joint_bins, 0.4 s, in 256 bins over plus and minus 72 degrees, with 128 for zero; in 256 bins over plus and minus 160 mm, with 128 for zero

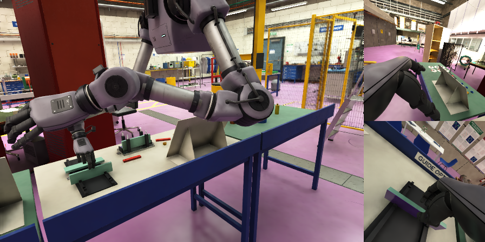R joints 17 6 60 41 -90 -112, 408 -230 87, 0 0 -100, -26 97 0, 24, tips 15 27 124, 22 66 126, 5 67 125, -11 40 66, -27 38 59. L joints -18 30 132 29 -41 52, 459 262 427, 40 -63 -66, -91 -32 -24, 96, tips 15 12 123, 26 -105 124, 5 -106 125, -16 -106 122, -40 -102 103. Torso joints 764. Base. Camera 336 831 569, -35 -89 -28, -92 38 -4

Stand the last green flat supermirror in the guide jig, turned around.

133 128 113 128 135 122 63 128 128 128 128 128 128 128 128 128 128 128 128 128 128 128 128 128 128 128 128 128 255 128 128 128 128 128 128 128 128 128 128 128 128 128 128 128 128 128 128 128
